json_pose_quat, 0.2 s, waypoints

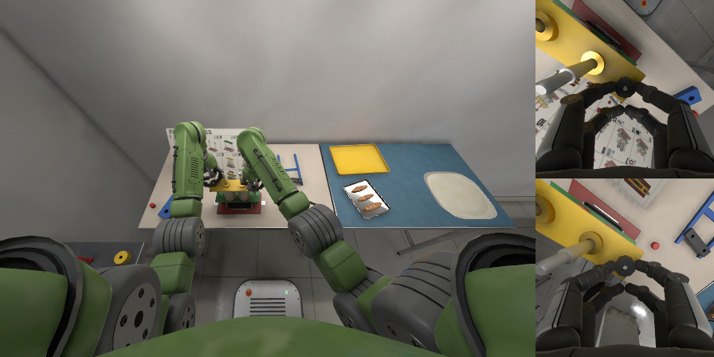R 504 45 1039, 0 0 -100, 58 -81 0, 23, tips 18 -19 146, 18 20 147, -18 7 143, -18 -9 143. L 533 239 1039, 0 -1 -100, -58 81 0, 23, tips 19 20 146, 18 -19 146, -18 -8 143, -18 7 142. Base. Camera 106 1 1677, 56 0 -83, -1 -100 0
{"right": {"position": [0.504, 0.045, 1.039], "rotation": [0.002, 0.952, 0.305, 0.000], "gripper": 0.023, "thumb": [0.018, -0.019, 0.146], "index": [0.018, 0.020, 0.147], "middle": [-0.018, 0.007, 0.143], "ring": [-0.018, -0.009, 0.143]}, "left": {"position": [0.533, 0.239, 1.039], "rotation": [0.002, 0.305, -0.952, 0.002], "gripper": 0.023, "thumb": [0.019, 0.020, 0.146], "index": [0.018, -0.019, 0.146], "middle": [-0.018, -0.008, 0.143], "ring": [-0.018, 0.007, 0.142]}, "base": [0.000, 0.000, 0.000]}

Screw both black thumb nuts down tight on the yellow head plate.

{"right": {"position": [0.503, 0.045, 1.040], "rotation": [0.003, 0.959, 0.285, -0.001], "gripper": 0.009, "thumb": [0.018, -0.018, 0.146], "index": [0.018, 0.017, 0.146], "middle": [-0.018, 0.007, 0.142], "ring": [-0.018, -0.009, 0.142]}, "left": {"position": [0.533, 0.238, 1.039], "rotation": [0.002, 0.284, -0.959, 0.002], "gripper": 0.008, "thumb": [0.019, 0.018, 0.145], "index": [0.018, -0.016, 0.145], "middle": [-0.018, -0.007, 0.142]}}
